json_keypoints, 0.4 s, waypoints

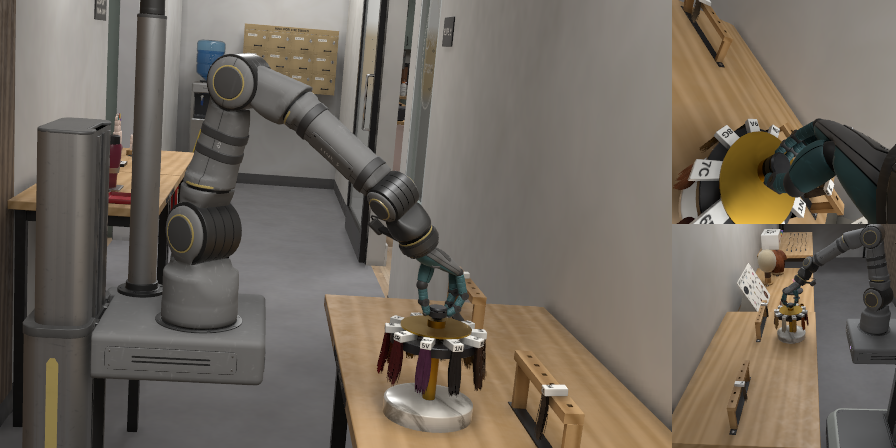R 454 -102 184, -1 0 -100, 97 26 -1, 24, tips 13 20 104, 18 56 106, 4 57 105. Base. Camera 146 -1509 594, 9 98 -19, 99 -8 8
{"arm": {"points": [455.1, -101.9, 304.1, 432.9, -107.4, 184.3, 475.3, -96.1, 183.9], "thumb": [12.8, 20.4, 104.3], "index": [17.8, 56.5, 105.6], "middle": [3.5, 57.2, 104.9]}, "base": [0.0, 0.0, 0.000]}

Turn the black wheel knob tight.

{"arm": {"points": [455.3, -102.5, 303.8, 440.6, -98.1, 183.9, 468.0, -106.8, 183.7], "thumb": [15.0, 37.6, 99.5], "index": [17.0, 45.4, 102.5], "middle": [3.8, 52.1, 103.2]}, "base": [0.0, 0.1, 0.000]}
